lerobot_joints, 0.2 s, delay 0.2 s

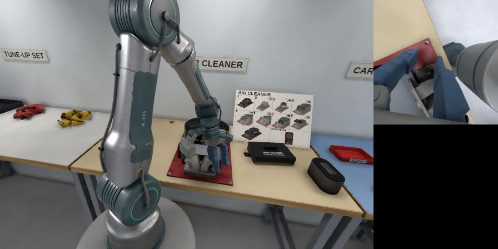R joints 55 8 134 -27 46 -57, 158 -328 68, -31 -13 -94, -38 93 0, 40. Torso joints 108. Base. Camera -322 -41 536, 85 -27 -45, -29 -96 2
{"j1.pos": 55.3, "j2.pos": 7.6, "j3.pos": 133.7, "j4.pos": -26.9, "j5.pos": 46.3, "j6.pos": -57.4, "grip.pos": 45, "t1.pos": 107.8, "forward.pos": 0.0, "left.pos": 0.0, "turn_left.pos": 0.0}

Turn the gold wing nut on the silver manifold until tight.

{"j1.pos": 51.7, "j2.pos": 7.8, "j3.pos": 133.2, "j4.pos": -25.8, "j5.pos": 47.7, "j6.pos": -54.9, "grip.pos": 45, "t1.pos": 107.8, "forward.pos": 0.1, "left.pos": 0.0, "turn_left.pos": 0.0}
